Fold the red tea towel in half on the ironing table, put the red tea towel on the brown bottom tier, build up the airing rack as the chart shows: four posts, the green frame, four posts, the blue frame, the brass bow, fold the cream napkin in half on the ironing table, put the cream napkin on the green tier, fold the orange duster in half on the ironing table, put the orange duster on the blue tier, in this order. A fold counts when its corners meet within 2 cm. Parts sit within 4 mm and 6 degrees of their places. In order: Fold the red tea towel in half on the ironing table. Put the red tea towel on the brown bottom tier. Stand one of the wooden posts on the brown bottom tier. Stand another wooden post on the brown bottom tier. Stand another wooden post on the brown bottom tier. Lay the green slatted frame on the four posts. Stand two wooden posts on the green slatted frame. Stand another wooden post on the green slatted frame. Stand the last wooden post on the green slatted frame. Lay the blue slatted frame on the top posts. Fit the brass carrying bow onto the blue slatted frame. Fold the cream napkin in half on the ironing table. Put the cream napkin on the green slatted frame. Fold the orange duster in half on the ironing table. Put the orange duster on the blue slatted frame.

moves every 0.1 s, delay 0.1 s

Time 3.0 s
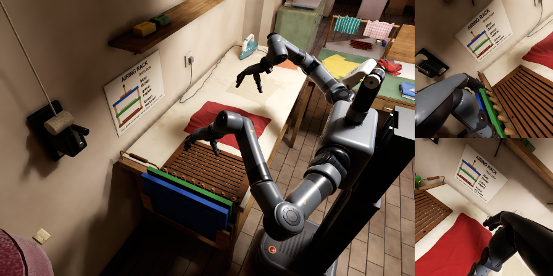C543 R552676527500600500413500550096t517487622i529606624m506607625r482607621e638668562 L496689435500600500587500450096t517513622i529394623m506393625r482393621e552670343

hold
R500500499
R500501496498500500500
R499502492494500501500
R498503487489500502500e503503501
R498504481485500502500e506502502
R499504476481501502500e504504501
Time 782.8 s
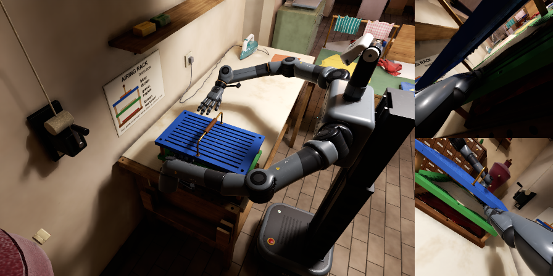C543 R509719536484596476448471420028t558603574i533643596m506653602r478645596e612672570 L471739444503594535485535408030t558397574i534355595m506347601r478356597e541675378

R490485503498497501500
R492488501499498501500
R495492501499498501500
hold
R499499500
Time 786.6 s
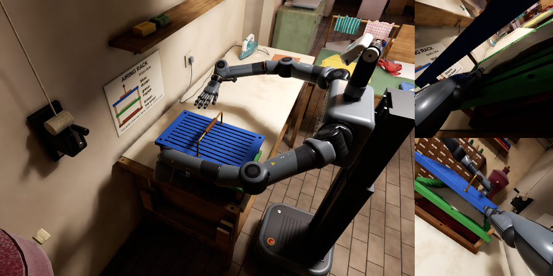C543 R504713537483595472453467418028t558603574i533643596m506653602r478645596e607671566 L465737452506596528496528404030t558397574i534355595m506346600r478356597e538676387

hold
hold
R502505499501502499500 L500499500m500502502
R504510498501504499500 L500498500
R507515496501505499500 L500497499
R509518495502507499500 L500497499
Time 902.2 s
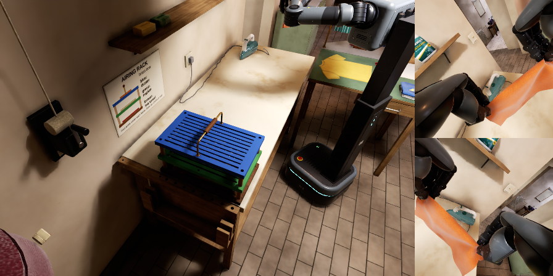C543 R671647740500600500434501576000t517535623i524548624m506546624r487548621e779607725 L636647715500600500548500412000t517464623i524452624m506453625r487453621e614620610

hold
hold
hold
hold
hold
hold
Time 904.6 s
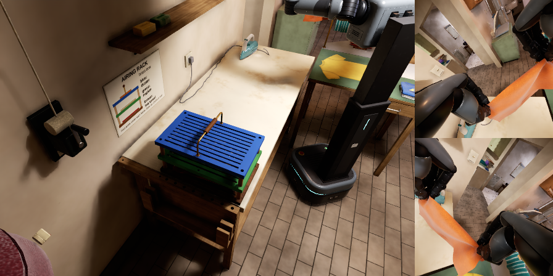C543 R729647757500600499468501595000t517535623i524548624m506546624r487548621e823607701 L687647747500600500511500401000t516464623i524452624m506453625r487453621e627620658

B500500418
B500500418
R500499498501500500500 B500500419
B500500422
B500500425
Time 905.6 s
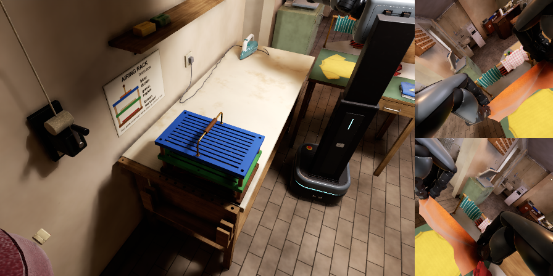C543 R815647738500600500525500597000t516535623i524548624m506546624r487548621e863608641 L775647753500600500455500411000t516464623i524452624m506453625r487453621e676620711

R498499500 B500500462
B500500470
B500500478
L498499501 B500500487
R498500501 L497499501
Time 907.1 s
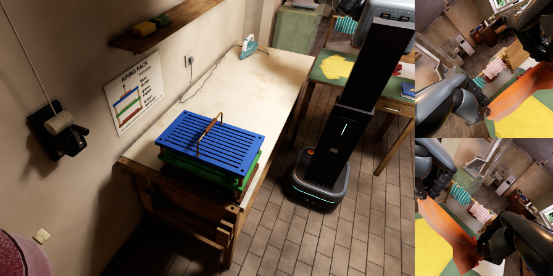C543 R823647708500600500539500592000t516535622i524548624m506546624r487548621e856608602 L785648729500600500442500418000t516464623i524452624m506453625r487453621e680620699

B450500500
B447500500
B444500500
B440500500
B437500500
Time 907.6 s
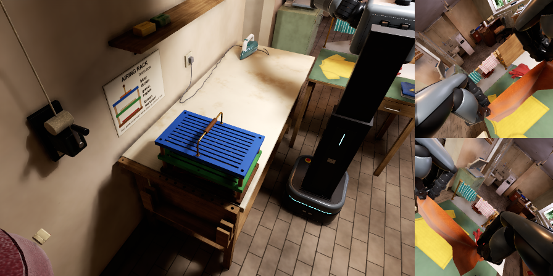C543 R811647685500600500539500592000t516535622i524548624m506546624r487548621e845608582 L773647706500600500442500418000t516464623i524452624m506453625r487453621e669620678

B435500500
B433500500
B431500500
B429500500
B428500500
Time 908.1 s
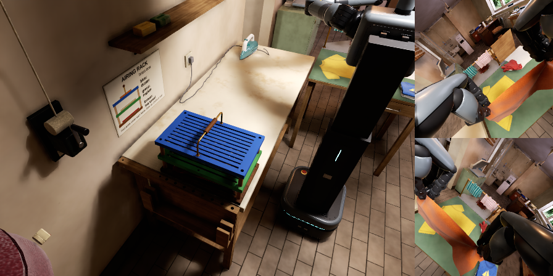C543 R791647650500600500539500592000t516535622i524548624m506546624r487548621e824608543 L754647671500600500442500418000t516464623i524452624m506453625r487453621e648620640

B427500500
B427500500
B426500500
B426500500
B427500500
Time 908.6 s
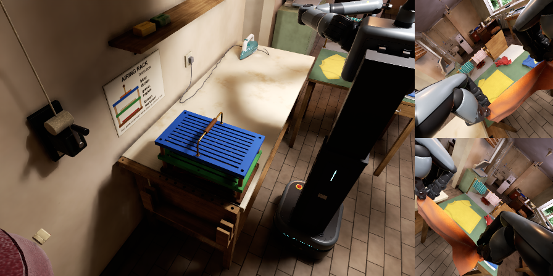C543 R774647618500600500539500592000t516535622i524548624m506546624r487548621e808608514 L736647638500600500442500418000t516464623i524452624m506453625r487453621e632620611

B428500500
B430500500
B431500500
B433500500
B434500500
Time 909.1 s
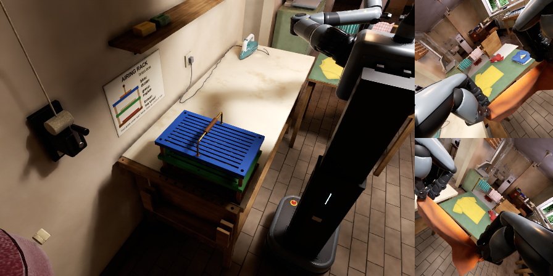C543 R755647583500600500539500592000t516535622i524548624m506546624r487548621e789608480 L717647604500600500442500418000t516464623i524452624m506453625r487453621e613620576

B437500500
B440500500
B444500500
B447500500
B451500500
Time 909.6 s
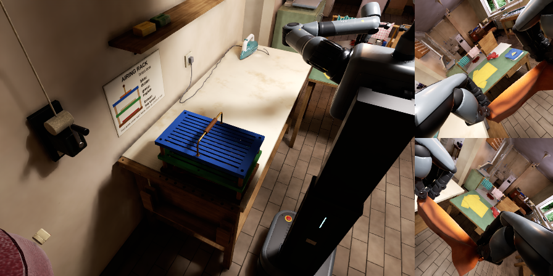C543 R738647552500600500539500592000t516535622i524548624m506546624r487548621e773608450 L701647573500600500442500418000t516464623i524452624m506453625r487453621e597620546

B454500500
B458500500
B463500500
B468500500
B472500500
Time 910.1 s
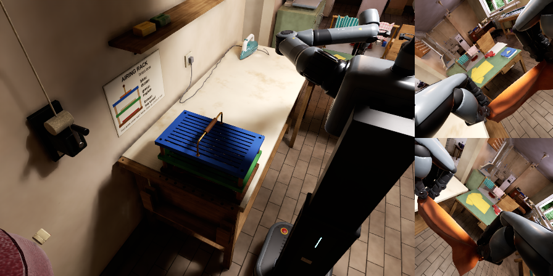C543 R727647531500600500539500592000t516535622i524548624m506546624r487548621e761608428 L689647552500600500442500418000t516464623i524452624m506453625r487453621e585620525

B477500500
B482500500
B487500500
B492500500
hold
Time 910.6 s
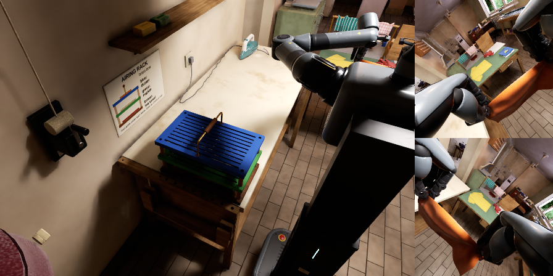C543 R721647521500600500539500592000t516535622i524548624m506546624r487548621e755608418 L683647542500600500442500418000t516464623i524452624m506453625r487453621e580620515

B499500503
B500500509
B500500517
B500500524
B500500531
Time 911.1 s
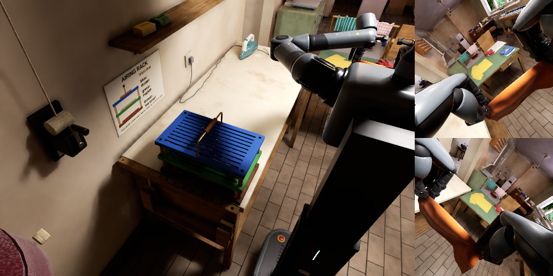C543 R717647523500600500536500593000t516535622i524548624m506546624r487548621e754608422 L679647543500600500445500416000t516464623i524452624m506453625r487453621e574620511

R498499500 L497499500 B500500536
R498500501 B500500542
B500500547
B500500553
R500500500500499500500 B500500557
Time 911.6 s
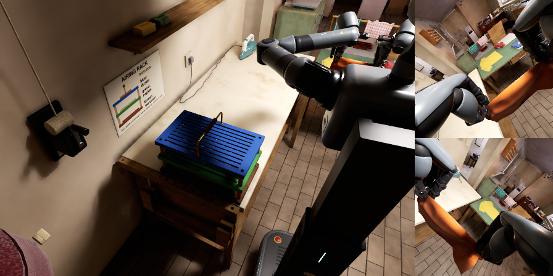C543 R696647536500600500521500598000t516535622i524548624m506546624r487548621e748608443 L655647549500600500459500409000t516464623i524452624m506453625r487453621e556620501

R499499499 L498500499 B500500562
B500500567
B500500571
R499500500 B500500574
R499500500 B500500577
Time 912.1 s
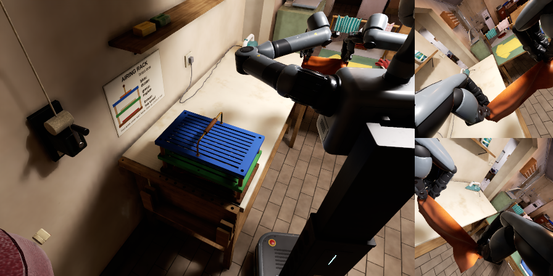C543 R659647548500600500495500600000t516535622i524548624m506546624r487548621e732608472 L616647550500600500483500402000t516464623i524452624m506453625r487453621e531620479

B500500580
L499499499 B500500583
L499499499500499500500 B500500584
B500500585
B500500584
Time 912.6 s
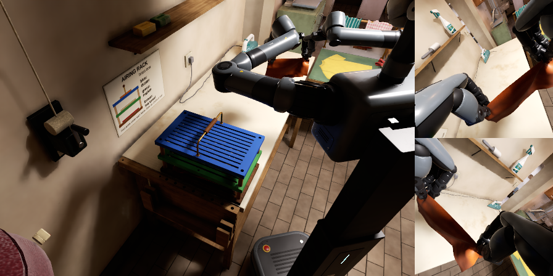C543 R616647551500600500468500595000t516535622i524548624m506546624r487548621e710608495 L574647541500600500511500401000t516464623i524452624m506453625r487453621e514620452

B500500584
B500500584
B500500583
B500500581
B500500578
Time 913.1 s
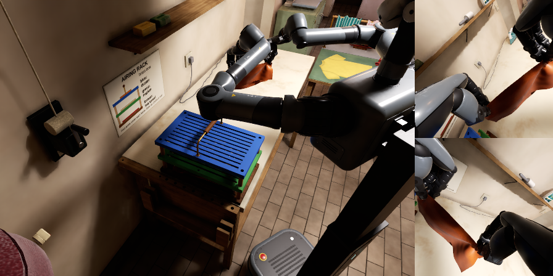C543 R568647539500600500440500580000t516535622i524548624m506546624r487548621e675608516 L531647517500600500542500409000t516464623i524452624m506453625r487453621e503620413

B500500575
B500500572
B500500568
B500500564
B500500558
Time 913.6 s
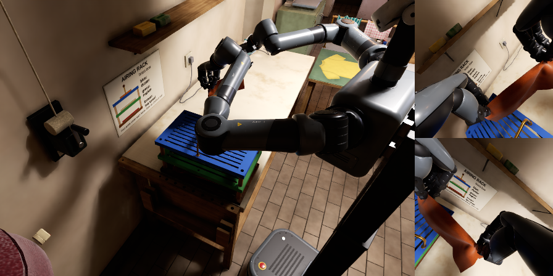C543 R528647514500600500418500558000t516536622i524548624m506546624r487548621e634608524 L500647481500600500567500426000t516463623i524451624m506453625r487453621e504620371

B500500554
L501500501 B500500548
B500500543
R502500501 B500500537
L501499501 B500500531
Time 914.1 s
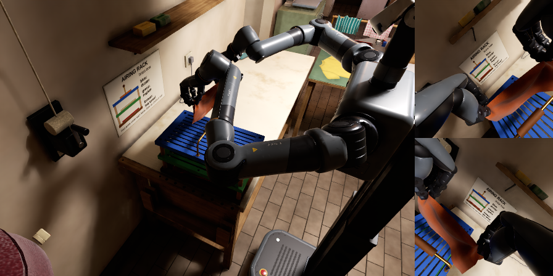C543 R508647493500600500409500541000t516536622i524548624m506546624r487548621e611608523 L486647456500600500580500440000t517463623i524451624m506453625r487453621e511620350

R501500501 B500500524
B500500517
R501500502 L501500502500501500500 B500500511
hold
hold
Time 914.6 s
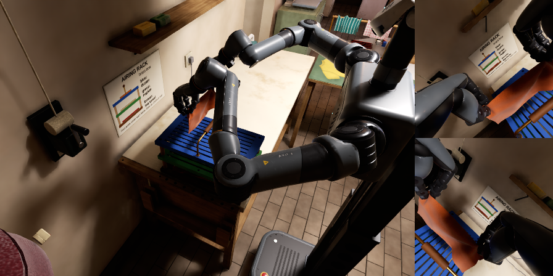C543 R502647484500600500406500534000t516536622i524548624m506547624r487548621e604608522 L482647445500600500584500445000t517463623i524451624m506453625r487453621e514620343

hold
B500500500
hold
hold
hold
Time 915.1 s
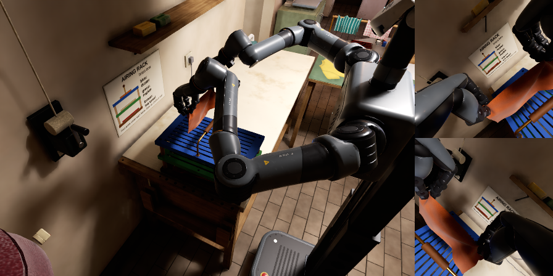C543 R502647484500600500406500534000t516536622i524548624m506547624r487548621e604608522 L482647446500600500584500445000t517463623i524451624m506453625r487453621e514620343

hold
R501503502 L500503502
R501507503 L501507504
R501510505 L501510505500501500500
R501512506500501500500 L500512506
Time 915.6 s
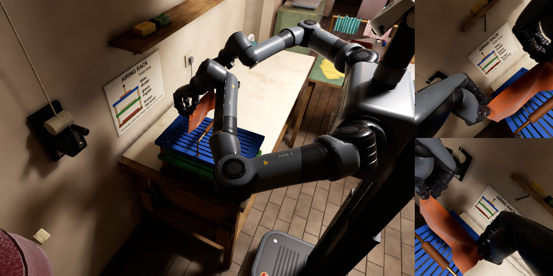C543 R502649485500600500406500534000t516536622i524548624m506546624r487548621e604608522 L483649447500600500584500445000t517463623i524451624m506453625r487453621e514621344

R501514506 L500514506
R501514505500501499500 L500515505
R501514504 L500514504500501499500
R501514504 L501514504
R502515503499501499500 L501515503499501499500
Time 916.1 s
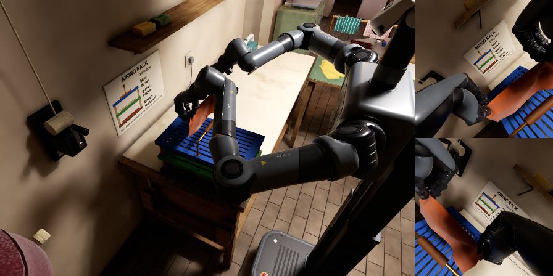C543 R502658488501600500407501536000t516536622i524548624m506546624r487548621e606612523 L483658450501600500583499444000t517463623i524451624m506453625r487453621e514625346

R502515503 L501515503
R501514503 L501514503
R501514503500501499500 L501514503500500499500
R501515502 L500515502499501498500
R501515501499500498500 L499515501
